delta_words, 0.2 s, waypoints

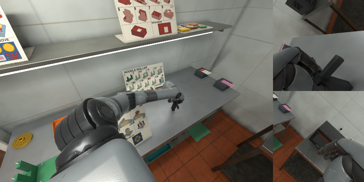R 567 181 -84, 0 100 0, 81 0 58, 96, tips 17 -13 122, 29 106 123, 6 107 125, -18 107 121. L 330 661 579, 0 96 27, -100 -1 4, 13, tips 17 -32 123, 25 -62 124, 6 -61 124, -14 -42 56. Base. Head 54 43. Camera 767, 0 68 73, 100 0 0

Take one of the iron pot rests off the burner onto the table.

R away 2 tipaway 0t500500500 L left 3 down 4 tipaway 0 close 13t501496499i500502500m500502499r500500500 B500500500
